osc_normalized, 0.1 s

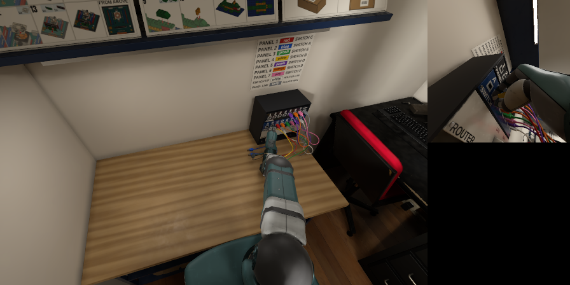R 708 -367 948, 85 -52 -11, 11 -4 99, 0, tips 6 39 122, 18 51 123, 7 45 63. Base. Head -15 49. Camera 13 152 1737, 64 -17 -75, -26 -97 0

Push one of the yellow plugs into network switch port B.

[-0.002, 0.003, 0.004, 0.000, 0.000, 0.000, 1.00, 0.006, 0.020, -0.014, 0.003, -0.017, -0.014, 0.000, 0.000, 0.000, 0.003, 0.000, 0.002, 0.000, 0.000]
